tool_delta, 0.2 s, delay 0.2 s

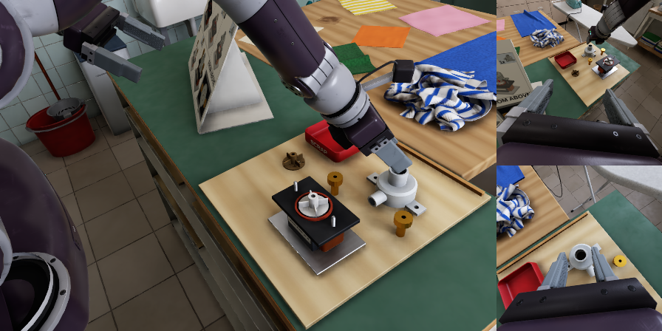R 184 403 464, 61 79 6, 10 0 -99, 46. L -214 246 605, 82 56 -14, -23 8 -97, 94. Base. Camera 1393, -9 65 76, 99 14 0

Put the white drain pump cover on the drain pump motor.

R495499537 L500500500 B500500500
